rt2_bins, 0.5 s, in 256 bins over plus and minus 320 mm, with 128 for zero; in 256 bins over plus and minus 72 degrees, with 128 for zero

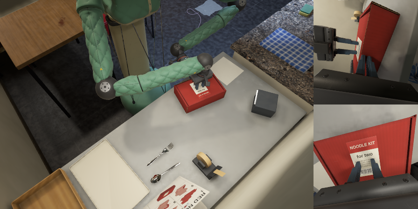R 684 57 88, 1 0 -100, -14 -99 0, 30. L 593 70 64, 96 -15 -24, -24 4 -97, 6. Base. Camera 1205 -505 1151, -45 23 -86, 54 84 -5

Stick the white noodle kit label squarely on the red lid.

0 115 130 128 128 128 128 186 128 128 128 128 128 128 236 128 128 128
